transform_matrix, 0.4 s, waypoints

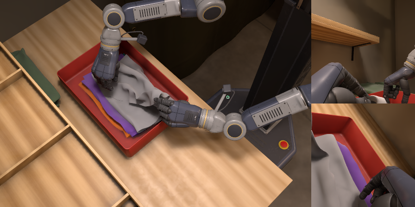R 478 -316 69, 0 0 -100, 88 48 0, 11, tips 15 28 124, 15 65 126, 6 44 75, -10 40 67, -21 39 60. L 432 -127 139, 15 -89 -43, -71 21 -67, 0, tips 15 -43 125, 16 -55 126, 6 -45 63, -10 -43 56, -22 -42 51. Base. Camera 759 272 1079, -29 -37 -88, -74 67 -4
right matrix: -0.476 0.879 0.001 0.478 0.879 0.476 -0.003 -0.316 -0.003 -0.001 -1.000 0.069; gripper: 0.011; thumb: 0.015 0.028 0.124; index: 0.015 0.065 0.126; middle: 0.006 0.044 0.075; ring: -0.010 0.040 0.067; little: -0.021 0.039 0.060
left matrix: -0.689 -0.710 0.145 0.432 -0.401 0.206 -0.893 -0.127 0.604 -0.673 -0.426 0.139; gripper: 0.000; thumb: 0.015 -0.043 0.125; index: 0.016 -0.055 0.126; middle: 0.006 -0.045 0.063; ring: -0.010 -0.043 0.056; little: -0.022 -0.042 0.051
base: 0.000 0.000 0.000

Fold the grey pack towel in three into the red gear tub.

right matrix: -0.490 0.872 0.005 0.477 0.872 0.490 -0.002 -0.314 -0.004 0.004 -1.000 0.065; index: 0.015 0.066 0.126
left matrix: -0.689 -0.710 0.145 0.432 -0.400 0.206 -0.893 -0.127 0.604 -0.673 -0.426 0.139; thumb: 0.022 -0.089 0.097; index: 0.027 -0.008 0.094; little: -0.021 -0.041 0.052
